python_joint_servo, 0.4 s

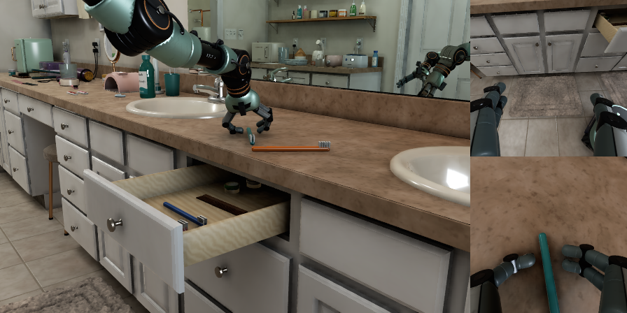R joints 38 30 37 30 -45 60, 673 -566 166, 55 -16 -82, 1 -98 19, 36, tips 0 -27 129, 12 26 130, -12 26 131. L joints -15 38 95 82 -46 21, 473 307 160, 56 -54 -63, -74 -67 -9, 126, tips 0 75 145, 12 -74 147, -12 -74 147. Torso joints 773. Camera -545 -671 407, 96 12 -25, 12 -99 0
right.servo_j([0.664, 0.517, 0.652, 0.516, -0.793, 1.039])
right.gripper.move(0.036)
right.move_thumb(0.000, -0.027, 0.129)
right.move_index(0.012, 0.026, 0.130)
right.move_middle(-0.012, 0.026, 0.131)
left.servo_j([-0.258, 0.659, 1.666, 1.429, -0.802, 0.360])
left.gripper.move(0.126)
left.move_thumb(0.000, 0.075, 0.145)
left.move_index(0.012, -0.074, 0.147)
left.move_middle(-0.012, -0.074, 0.147)
torso.move(0.773)

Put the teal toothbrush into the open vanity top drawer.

right.servo_j([0.663, 0.517, 0.651, 0.515, -0.792, 1.039])
right.gripper.move(0.027)
right.move_thumb(0.000, -0.022, 0.129)
right.move_index(0.012, 0.022, 0.130)
right.move_middle(-0.012, 0.021, 0.131)
